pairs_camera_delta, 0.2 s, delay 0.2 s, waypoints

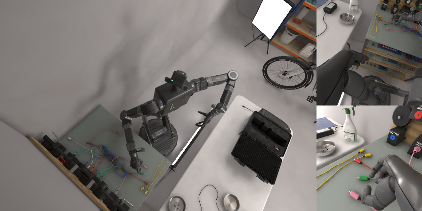R -143 522 1594, 40 55 73, -17 83 -53, 10, tips 17 28 106, 18 64 107, 6 43 74, -10 40 66, -22 39 59. L 351 113 1668, -76 0 65, 21 -95 24, 96, tips 15 12 123, 21 -106 124, 4 -106 125, -13 -107 122, -28 -104 102. Base. Camera 1720, 13 -47 -87

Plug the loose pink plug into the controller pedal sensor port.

R: position x=+6 y=-25 z=+32 rotation rx=+0.9 ry=+6.7 rz=+10.6 grip=-1 thumb thumb_x=+0 thumb_y=+1 thumb_z=+0 index index_x=+0 index_y=+1 index_z=+0 middle middle_x=+0 middle_y=+0 middle_z=+1 ring ring_x=+0 ring_y=+0 ring_z=+0 little little_x=+0 little_y=+0 little_z=+0 | L: position x=+0 y=+1 z=+0 rotation rx=+0.0 ry=-0.1 rz=+0.0 | base forward=+0 left=+0 turn_left=+0.0
